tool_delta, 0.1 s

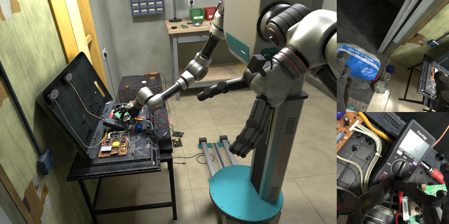R -325 755 1186, -67 74 4, -49 -48 73, 3, tips 0 -11 144, 23 78 145, 0 9 146, -23 78 145. L 90 267 406, -75 66 -6, -36 -33 87, 126, tips 0 76 145, 23 -74 147, 0 -74 147, -23 -74 147. Base. Camera 855, -3 51 86, 100 7 0

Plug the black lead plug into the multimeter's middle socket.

R500500500500500500501t500499500i500500500m500501500r500500500 L500500500 B500500500
